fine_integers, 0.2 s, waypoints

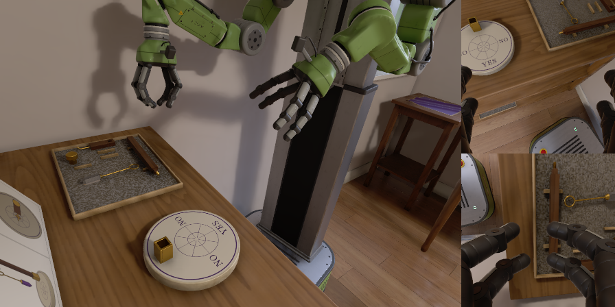R 446 -202 160, 15 17 -97, 98 -19 12, 26, tips 18 -25 146, 18 17 145, -18 17 145, -18 -17 145. L 361 89 212, 57 -40 -72, -54 -84 5, 126, tips 18 74 147, 18 -74 147, -18 -74 147, -18 74 147. Camera 850 402 430, -67 -56 -49, -68 73 10
44611,-20179,16040,-23687,-19832,-3463,2569,1841,-2514,14561,1842,1655,14489,-1842,1655,14489,-1842,-1655,14489,36104,8902,21150,26037,-7307,10244,12610,1842,7402,14656,1842,-7410,14652,-1842,-7410,14652,-1842,7410,14652

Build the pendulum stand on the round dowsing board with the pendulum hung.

45706,-19154,15540,-23724,-19837,-3411,2921,1841,-2383,14662,1842,2060,14625,-1842,2060,14625,-1842,-2061,14624,36044,8912,21181,26030,-7311,10251,12610,1842,7402,14656,1842,-7410,14652,-1842,-7410,14652,-1842,7410,14652
